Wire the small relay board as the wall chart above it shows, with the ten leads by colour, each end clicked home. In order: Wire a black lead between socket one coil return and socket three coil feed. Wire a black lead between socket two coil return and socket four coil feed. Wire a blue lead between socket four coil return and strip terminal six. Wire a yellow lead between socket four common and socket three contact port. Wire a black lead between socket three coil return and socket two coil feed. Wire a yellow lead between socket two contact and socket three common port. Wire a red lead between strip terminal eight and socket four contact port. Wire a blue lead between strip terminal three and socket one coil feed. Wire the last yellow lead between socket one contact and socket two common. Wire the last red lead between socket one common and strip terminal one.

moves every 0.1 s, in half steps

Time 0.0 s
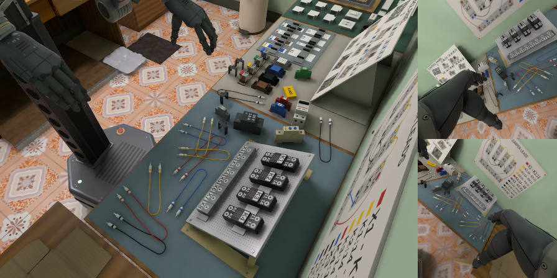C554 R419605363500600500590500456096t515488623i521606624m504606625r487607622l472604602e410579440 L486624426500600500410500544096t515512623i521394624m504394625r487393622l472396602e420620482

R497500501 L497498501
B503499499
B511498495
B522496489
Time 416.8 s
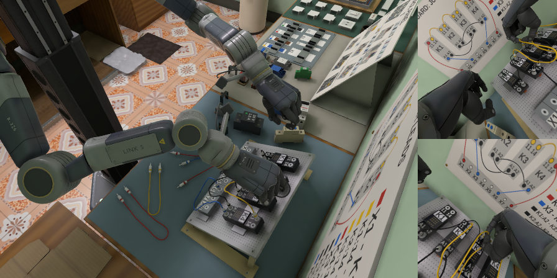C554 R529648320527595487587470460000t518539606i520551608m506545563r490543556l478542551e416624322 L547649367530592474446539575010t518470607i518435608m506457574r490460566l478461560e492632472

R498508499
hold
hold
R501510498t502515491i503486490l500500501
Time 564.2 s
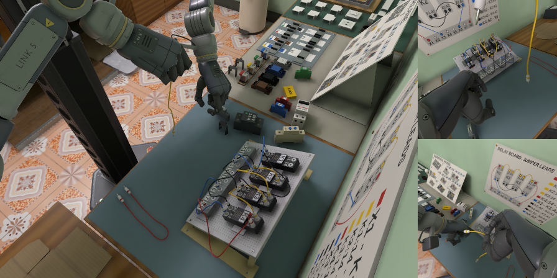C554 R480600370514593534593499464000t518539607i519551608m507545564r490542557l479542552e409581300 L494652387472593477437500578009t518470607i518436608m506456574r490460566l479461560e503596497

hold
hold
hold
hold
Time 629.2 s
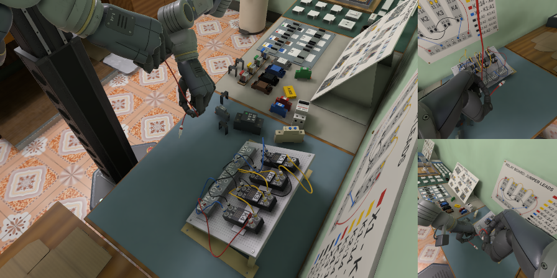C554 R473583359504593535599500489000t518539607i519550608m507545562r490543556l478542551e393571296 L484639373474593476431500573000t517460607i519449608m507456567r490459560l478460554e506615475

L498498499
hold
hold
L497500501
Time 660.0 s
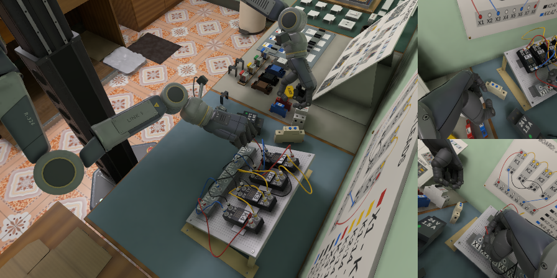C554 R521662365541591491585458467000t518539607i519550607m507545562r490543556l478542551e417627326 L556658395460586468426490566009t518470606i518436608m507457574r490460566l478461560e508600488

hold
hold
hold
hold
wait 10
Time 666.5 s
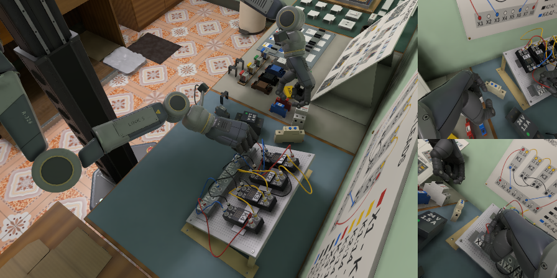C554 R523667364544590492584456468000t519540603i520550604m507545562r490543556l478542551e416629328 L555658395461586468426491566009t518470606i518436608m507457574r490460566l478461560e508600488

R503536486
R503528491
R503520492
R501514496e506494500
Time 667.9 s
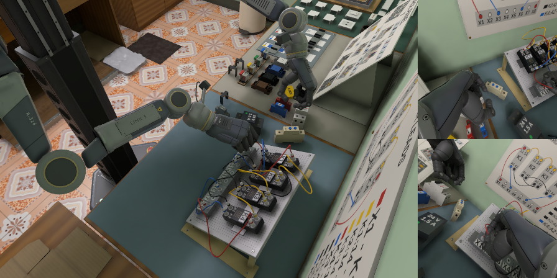C554 R523665364541591491585458467000t518540606i519550607m507545563r490543557l478542551e417628327 L557658395460586468426490566009t518470606i518436608m507457574r490460566l478461560e508600488

Rt499491501i498513501m499499510r500499506
Rt500489502i498514501r500498508l500499504
Rt500489500i498512501m500500505r500499505
Rt500496499i499504500m500500502l500500502
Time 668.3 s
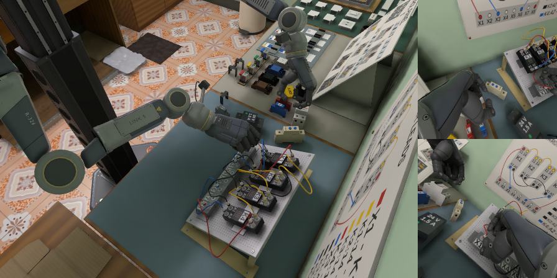C554 R522665364541591491585458467010t517529607i518565608m506544573r490540565l478540556e417628327 L556658395460586468426490566009t518470606i518436608m507457574r490460566l478461560e508600488

Rt500500499m500500502r500500502
R496498499t500501500r500500501
R487484489l500500501
R474470478l500500501
R464456476503498499500
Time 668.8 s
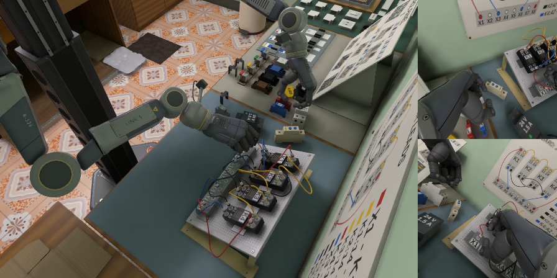C554 R520662362541591491584458467010t517530606i518565608m506544574r490540566l478540558e414628325 L556658395460586468426490566009t518470606i518436608m507457574r490460566l478461560e508600488

R456444480e467488467
R447430483505498498500l501499501e464482464
R438420482507498498500
R429424474507496498500
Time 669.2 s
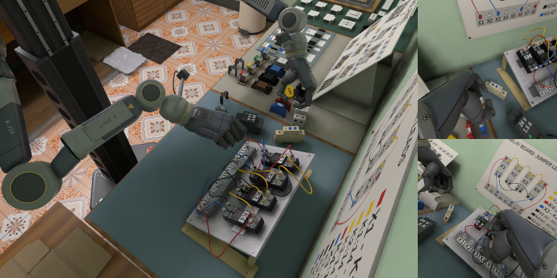C554 R509647358543590495584458467009t517530606i518565608m506544574r490540566l479539559e406625317 L556658395460586468426490566009t518470606i518436608m507457574r490460566l478461560e508600488

R422436463507496498500e425484460
R416456450510496497500e401484462
R414476439510496497500e379480469
R412486432507496498500e366472477
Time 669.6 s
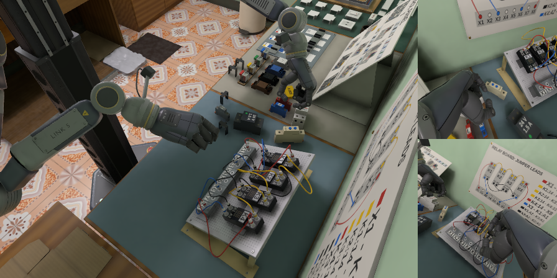C554 R492637348545589502584458467009t517530606i518565608m506544574r490540566l479539559e384622310 L556658395460586468426490566009t518470606i518436608m507457574r490460566l478461560e508600488

R412488432507496498500e364458487
R417490436507496498500e370446494
R426490441507498498500e386436499
R444492456504498499500
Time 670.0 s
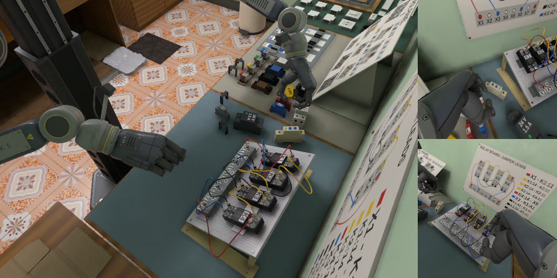C554 R475635334547588507584458467009t517530606i518565608m506544574r490540566l479539559e356611308 L556658395460586468426490566009t518470606i518436608m507457574r490460566l478461560e508600488

R463496472504498499500
R482498485
hold
hold
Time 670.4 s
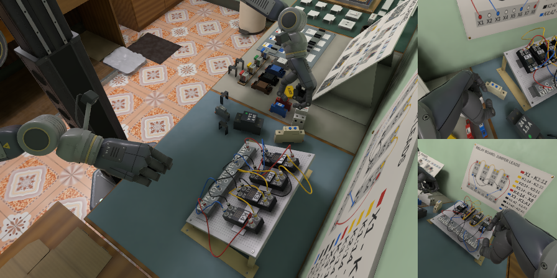C554 R470634330547588510585459467009t517530606i518565608m506544574r490540566l479539559e349605309 L556658395460586468426490566009t518470606i518436608m507457574r490460566l478461560e508600488

hold
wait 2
R499500502
hold
hold
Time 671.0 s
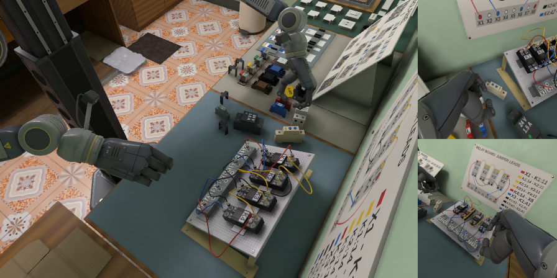C554 R470634330547588509585459467009t517530606i518565608m506544574r490540566l479539559e349605309 L556658395460586468426490566009t518470606i518436608m507457574r490460566l478461560e508600488

R497500501
hold
hold
hold
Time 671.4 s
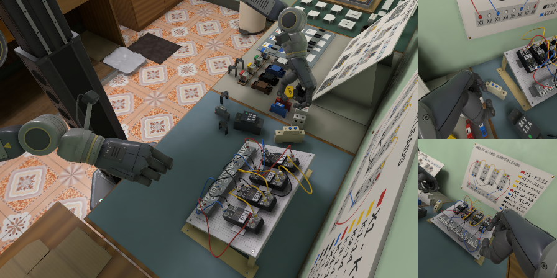C554 R470634330547588509585459467009t517530606i518565608m506544574r490540566l479539559e349606309 L556658395460586468426490566009t518470606i518436608m507457574r490460566l478461560e508600488

hold
hold
hold
hold
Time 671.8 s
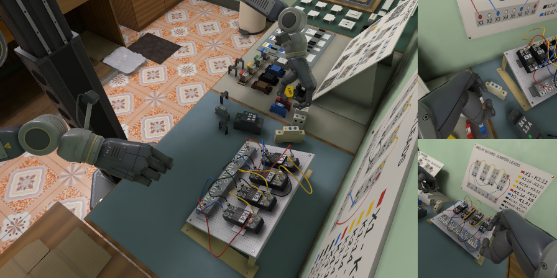C554 R470634330547588509585459467009t517530606i518565608m506544574r490540566l479539559e349606309 L556658395460586468426490566009t518470606i518436608m507457574r490460566l478461560e508600488

done
